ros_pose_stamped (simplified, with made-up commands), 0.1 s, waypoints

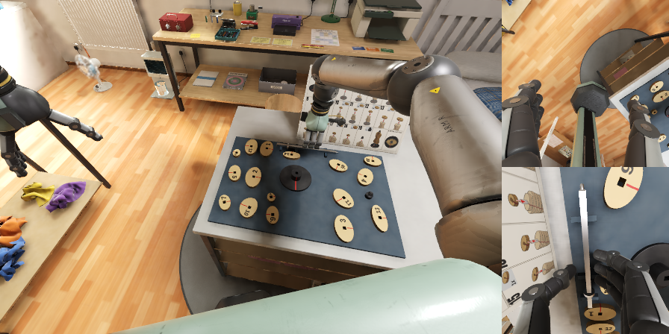R 650 -360 68, 0 -1 -100, -93 36 -1, 27, tips 0 -23 145, 23 21 146, 0 21 146, -23 21 146. L 495 344 332, 1 1 -100, 40 -92 0, 126, tips 0 76 145, 23 -74 147, 0 -74 147, -23 -74 147. Base. Camera 99 -14 680, 60 -11 -79, -19 -98 0
right_pose: {position: {x: 0.6504, y: -0.3602, z: 0.0680}, orientation: {x: 0.564, y: -0.826, z: 0.005, w: 0.001}}
right_gripper: {position: 0.0268}
right_thumb: {thumb_x: 0.0000, thumb_y: -0.0231, thumb_z: 0.1449}
right_index: {index_x: 0.0230, index_y: 0.0210, index_z: 0.1461}
right_middle: {middle_x: 0.0000, middle_y: 0.0214, middle_z: 0.1464}
right_ring: {ring_x: -0.0230, ring_y: 0.0214, ring_z: 0.1464}
left_pose: {position: {x: 0.4954, y: 0.3440, z: 0.3322}, orientation: {x: -0.979, y: -0.206, z: -0.004, w: 0.002}}
left_gripper: {position: 0.1261}
left_thumb: {thumb_x: 0.0000, thumb_y: 0.0757, thumb_z: 0.1449}
left_index: {index_x: 0.0230, index_y: -0.0741, index_z: 0.1465}
left_middle: {middle_x: 0.0000, middle_y: -0.0741, middle_z: 0.1465}
left_ring: {ring_x: -0.0230, ring_y: -0.0741, ring_z: 0.1465}
base: {forward: 0.0000, left: 0.0000, turn_left: 0.000}

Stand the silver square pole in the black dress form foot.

right_pose: {position: {x: 0.6472, y: -0.3628, z: 0.0485}, orientation: {x: 0.561, y: -0.828, z: -0.002, w: 0.000}}
right_gripper: {position: 0.0168}
right_thumb: {thumb_x: 0.0000, thumb_y: -0.0181, thumb_z: 0.1449}
right_index: {index_x: 0.0230, index_y: 0.0170, index_z: 0.1461}
right_middle: {middle_x: 0.0000, middle_y: 0.0160, middle_z: 0.1464}
right_ring: {ring_x: -0.0230, ring_y: 0.0160, ring_z: 0.1464}
left_pose: {position: {x: 0.4954, y: 0.3441, z: 0.3323}, orientation: {x: -0.979, y: -0.206, z: -0.005, w: 0.002}}
base: {forward: 0.0002, left: -0.0003, turn_left: 0.000}
